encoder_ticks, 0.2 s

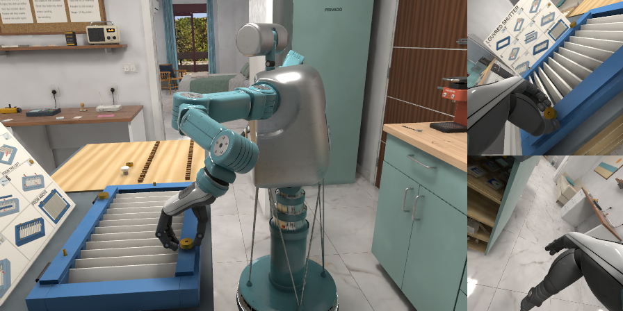R joints 27 111 -79 142 -10 -33 102, 261 -395 795, -8 0 -100, 100 0 -8, 96, tips 15 -12 123, 21 106 124, 4 106 125. L joints 110 61 88 75 -63 -101 -115, 128 752 950, 0 0 -100, -94 -33 0, 30, tips 17 -24 125, 22 -69 126, 4 -69 124. Torso joints 249. Base. Camera -139 1286 1340, 27 -90 -33, -96 -28 -2
2353,3308,1151,3668,1934,1676,3212,96,15,-12,123,21,106,124,4,106,125,3303,2740,3053,2902,1327,899,742,30,17,-24,125,22,-69,126,4,-69,124,249,0,0,2048

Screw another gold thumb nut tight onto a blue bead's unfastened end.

2355,3311,1151,3669,1934,1678,3214,96,15,-12,123,21,106,124,4,106,125,3319,2632,3056,3089,1365,1057,925,34,16,-21,124,21,-71,126,4,-71,125,248,0,0,2048
